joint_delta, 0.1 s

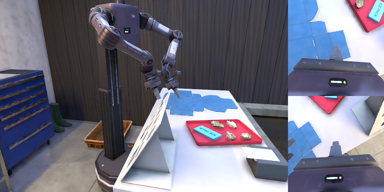R joints 67 32 -110 106 -47 -51 -25, 424 -82 954, 43 4 -90, -7 -99 -8, 0. L joints 61 37 -115 98 -19 -55 -50, 470 122 914, 57 3 -82, 9 -100 3, 0. Torso joints 944. Base. Camera 1031 -1053 1342, -57 76 -31, 80 59 -2

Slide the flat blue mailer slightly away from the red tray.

R499497502499496498503501 L501502497502504501498500 B495517526
